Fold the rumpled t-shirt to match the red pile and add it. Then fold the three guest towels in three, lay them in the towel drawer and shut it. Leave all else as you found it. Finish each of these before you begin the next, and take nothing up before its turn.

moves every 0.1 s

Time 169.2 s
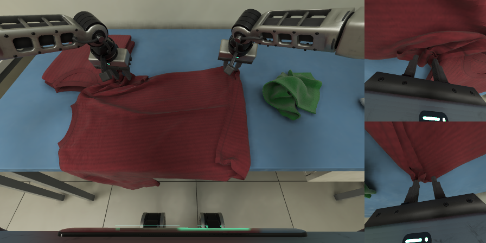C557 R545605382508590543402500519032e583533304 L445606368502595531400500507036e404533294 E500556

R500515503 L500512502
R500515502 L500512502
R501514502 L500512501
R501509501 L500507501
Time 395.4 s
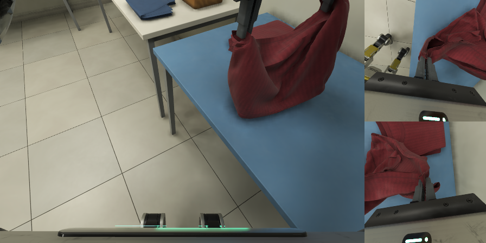C557 R595550376540586531577450539005e599503291 L532549340509600502586491550004e468500299 E500556

R482500511500497500500 L486500504500497500500 B500500479
R479499512500496500500 L485500504500496500500 B500500478
R478499513500496500500 L483500504500496500500 B500500478
R477499513501496500500 L482500503499496500500 B500500477
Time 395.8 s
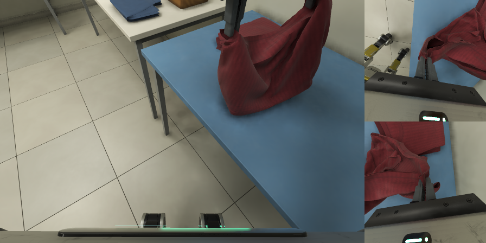C557 R586550381537587533575451543005e592502296 L526549342509600503583491554004e461499300 E500556

R476500512501495500500 L482500503499496500500 B500500477
R476500512500495500500 L482500503500495500500 B500500478
R475500512500496500500 L481500503500495500500 B500500478
R474500512500496500500 L481499503500496500500 B500500479
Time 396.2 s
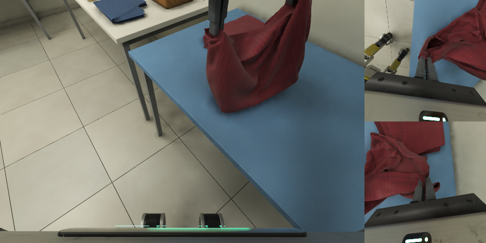C557 R575550386535587536572451548005e584503300 L517550343509600503579491560004e453498301 E500556

R476499511500496500500 L482499503500496500500 B500500480
R477500510500495500500 L483500502500496500500 B500500481
R477500509501496500500 L483500501500496500500 B500500483
R478499508501496499500 L484500501500496500500 B500500485
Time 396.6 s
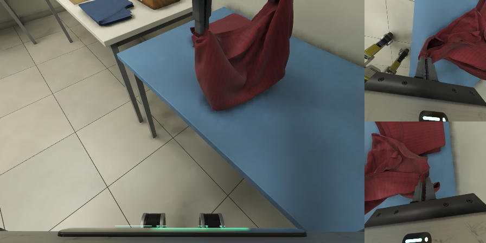C557 R564550390532587538569451553005e575505303 L510549344509600504575491565004e445497300 E500556

R480499507500497499500 L486500501500497500500 B500500487
R483500507500497500500 L488500500500497500500 B500500489
R485500506500497500500 L489500500500497500500 B500500491
R487499504500498500500 L490500501500498500500 B500500494
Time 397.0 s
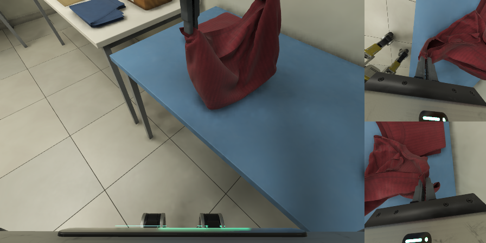C557 R556550393531586540566450556005e568506305 L504550344509600504572491569004e440496300 E500556

R489500503 L492500500 B500500496
R491500502500499500500 L494499500500499500500
R494500502 L496499500500498500500
R496499502500499500500 L497500500
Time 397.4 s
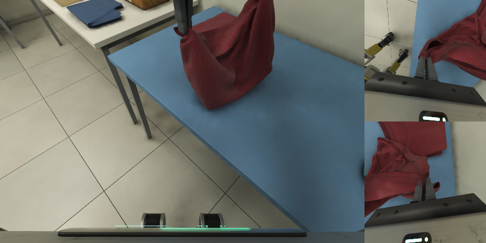C557 R552550394530586540565451557005e564507306 L501549344509600505571491570004e437496300 E500556

R497500501 L498500500
R499500500
hold
hold
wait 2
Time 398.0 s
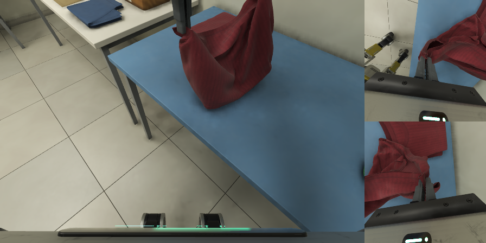C557 R551550395530587540565451558005e563507306 L500549344508600505571491570004e437496299 E500556

R508503492502500501500 L506501492502500501500
R515506484503500501500 L512502484503500503500
R519506481503500502500 L516502481504500504500
R518506481503500503500 L515503482504500503500
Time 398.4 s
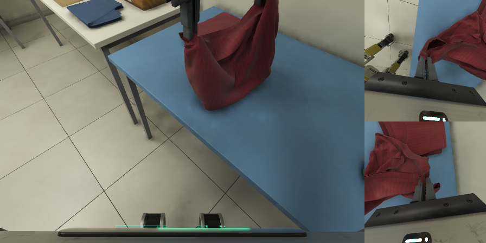C557 R557552389528585544566450556005e577504303 L505550339505600509571491570004e439493299 E500556

R517507481503500502500 L514503483504500503500
R517507481503500502500 L515503482504500503500
R518507481504501502500 L515502482504500503500
R518506481504501502500 L514502482504500503500
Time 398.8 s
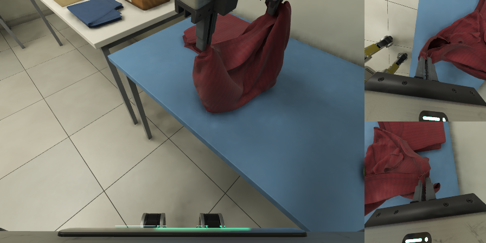C557 R565555381525584549568449553005e593503296 L512552331500599515571490569004e445490297 E500556

R517507482503500502500 L514502481504500504500
R517507482503500502500 L514503482503500504500
R517507481503500502500 L514505483503500503500
R516508481502500503500 L513507483504500502500
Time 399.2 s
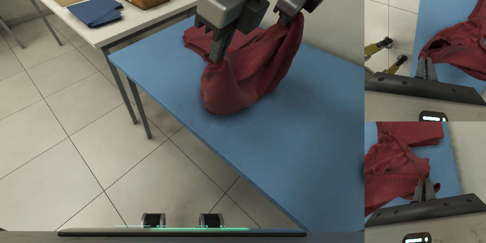C557 R573558373522582553570449550005e605505287 L518553323494598520572490569004e452487295 E500556

R516509482502500504500 L512509484504500502500
R517509482503500504500 L512509484504501502500
R517509481503500503500 L512509484504501502500
R516509481502500504500 L512509484504500502500
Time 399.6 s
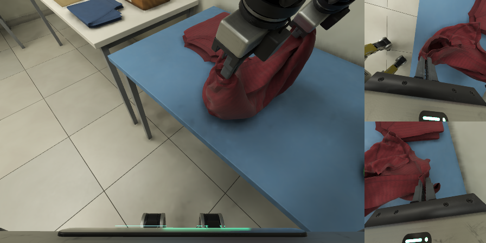C557 R579562366518581556572451548005e615509278 L523557317492596526573488568004e460485292 E500556

R516509482502500504500 L512509484504500503500
R516509482502499503500 L513508484503500503500
R516509481502499503500 L513508484503500502500
R514508483503500504500 L511508485504500502500
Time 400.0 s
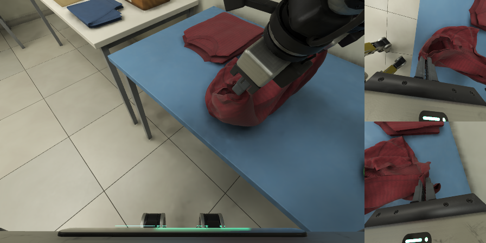C557 R587566356512580559575453547005e623515266 L529561309487594532573488567004e469485289 E500556

R509505489 L507505491
hold
hold
L499500500
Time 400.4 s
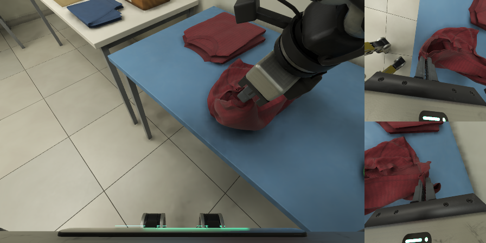C557 R590567354511579560576454547005e626517262 L531562307486593534573487567004e472485288 E500556

hold
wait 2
R501499500
hold
hold
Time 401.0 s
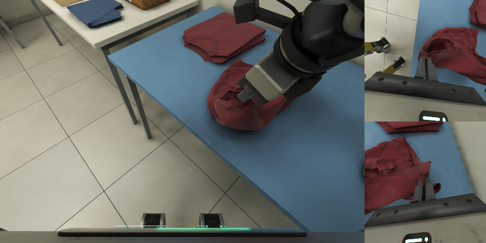C557 R590567354511579560576454547005e626517262 L531562306486593534573487567004e472485288 E500556

hold
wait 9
R502513499499500499500e499499502 L497503502500501498500
R503527498e499502503 L494506503500501497500
R504531498499500499500 L492507504499500497500
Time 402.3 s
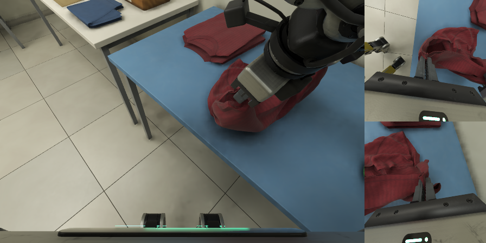C557 R591575353512580559575454547005e626517263 L529564307489593534574485566004e470485289 E500556

R504531498498500498500 L492507504499500497500
R504531498 L492507504500501496500
R504530498499500499500e499513505 L492507504500501496500
R504530497498500498500e499511505 L492507504499501497500
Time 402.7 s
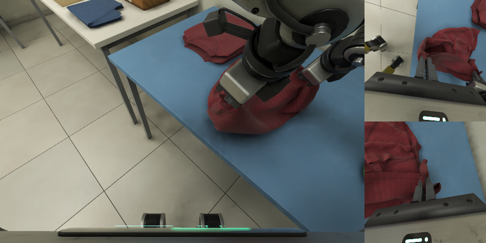C557 R593589353514581557574453548005e625522265 L526567309494594533573481565004e464485291 E500556

R504528497498500498510 L493506504499501497500
R502517499 L496504503
hold
L500500499
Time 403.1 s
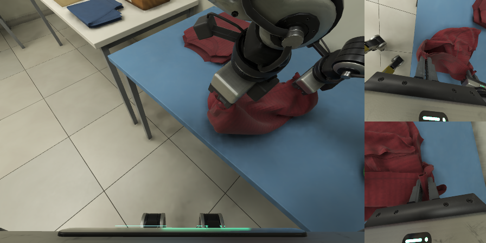C557 R594595352515581556573453549015e624524267 L524569310497595533573480565004e461486293 E500556

R500500500500500500515
hold
R500500500500500500516
hold
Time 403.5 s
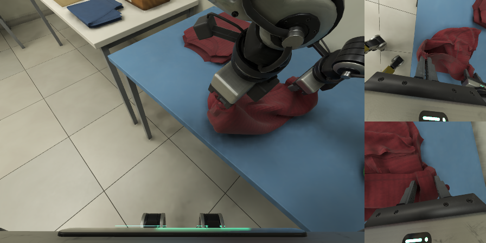C557 R594595352515581556573453549046e624524267 L524569310497594533573480565004e461486293 E500556

R500498498 L499500500
R504487491498499501500 L496500500501500498500
R508475483496499502500 L494501499501500497500
R509469479496499502500 L492501498501500497500
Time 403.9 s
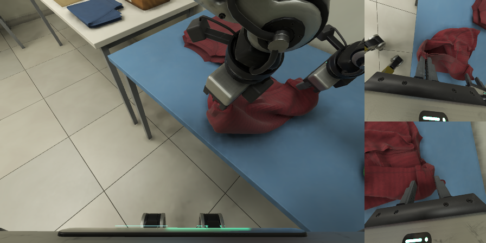C557 R596587347513584553574456551046e627523261 L522569310499594533573477565004e459485293 E500556

R509470479495499501500 L492501498501501497500
R509471480495498501500 L492501499501501497500
R508470480495498501500 L492501499500500497500
R509470479495499502500 L492500499501501498500
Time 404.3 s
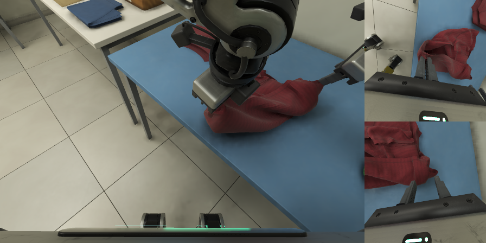C557 R600574338510587548573461556046e630524250 L519569309504594535572474564004e454484293 E500556

R509470479495499502500 L492501498501501498500
R509470479495499501500 L492501498501500497500
R508472481495499501500 L493501499501500497500
R505483489 L495500499
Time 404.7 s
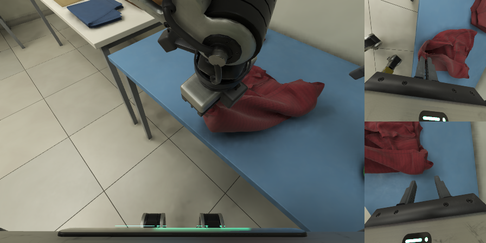C557 R604561329507590542573467560046e631525243 L516570308508593536572470563004e449483292 E500556

R502495497
R501500500 L500500500
hold
hold
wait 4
